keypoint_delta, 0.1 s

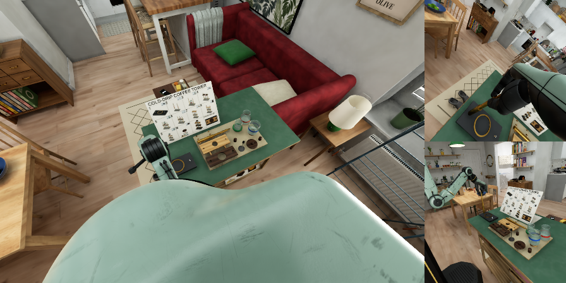R -285 710 334, -1 100 0, -61 0 80, 0, tips 23 44 148, 22 68 150, 8 53 87, -13 49 79. Camera 953, 0 86 50, 100 0 0

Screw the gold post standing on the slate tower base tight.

R500501500505499497499499505t498494500i498506500m500500502r500500500
